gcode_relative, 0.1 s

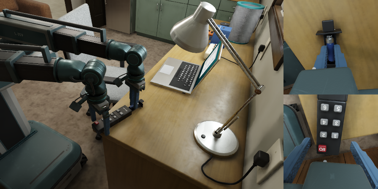R 578 88 27, -1 0 -100, 95 -31 -1, 80. L 628 259 27, -1 0 -100, 95 -31 -1, 13. Camera 905 -252 561, -33 70 -63, 88 47 6

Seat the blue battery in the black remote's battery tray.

T2 G91 G1 X0.0 Y0.0 Z0.0 A0.0 B0.0 C0.0 S27.8
